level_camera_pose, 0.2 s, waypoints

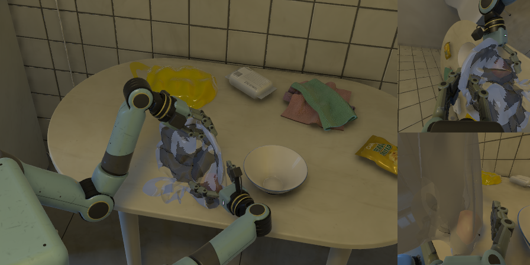R 42 1132 1047, -53 17 83, 85 1 53, 104. L 41 960 1042, 79 61 8, -57 77 -28, 1. Camera 1234, 1 68 73, 100 -1 0
R510783512447517583585501553104 L510740510579561508443577472001

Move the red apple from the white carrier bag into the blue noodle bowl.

R508783515446517583584501554104 L510740510579561508443577472000
